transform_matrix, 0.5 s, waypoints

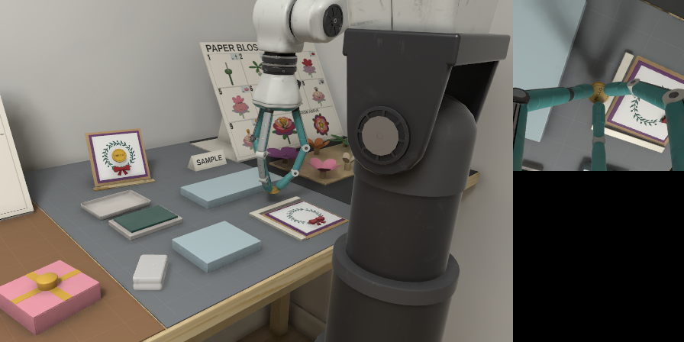R 331 -200 39, 0 0 -100, -98 21 0, 14, tips 0 -13 198, 12 7 199, -12 7 198. Base. Camera -153 379 329, 63 -70 -33, -73 -68 4
matrix: -0.212 -0.977 0.003 0.331 -0.977 0.212 0.001 -0.200 -0.002 -0.003 -1.000 0.039; gripper: 0.014; thumb: 0.000 -0.013 0.198; index: 0.012 0.007 0.199; middle: -0.012 0.007 0.198
base: 0.000 0.000 0.000

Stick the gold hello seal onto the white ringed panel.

matrix: -0.213 -0.977 0.003 0.330 -0.977 0.213 0.002 -0.201 -0.002 -0.003 -1.000 0.039; gripper: 0.000; thumb: 0.000 -0.001 0.195; index: -0.002 -0.001 0.193; middle: 0.003 -0.001 0.192
base: -0.046 0.004 0.000
